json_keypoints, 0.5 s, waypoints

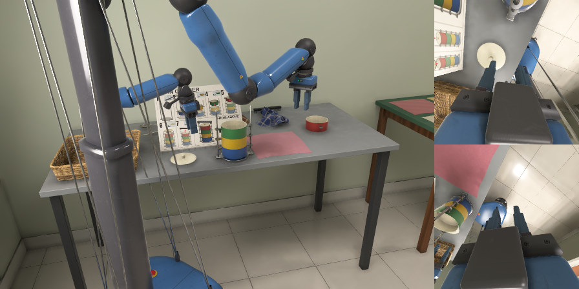R 548 -355 267, 0 0 -100, 3 -100 0, 30. L 317 29 169, 9 -5 -99, -53 -85 0, 45. Base. Camera -688 -907 715, 71 57 -42, 61 -79 -4
{"right": {"points": [547.7, -355.6, 387.2, 546.8, -330.1, 267.3, 548.5, -380.5, 267.2]}, "left": {"points": [305.9, 35.4, 288.2, 299.2, 1.2, 168.8, 334.0, 56.5, 168.9]}, "base": [0.0, 0.0, 0.000]}

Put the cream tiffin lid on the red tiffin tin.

{"right": {"points": [548.0, -355.6, 387.0, 547.1, -330.2, 267.1, 548.7, -380.6, 267.0]}, "left": {"points": [287.7, 108.8, 176.9, 292.1, 69.1, 59.2, 325.1, 125.5, 59.5]}, "base": [0.0, 0.1, 0.000]}
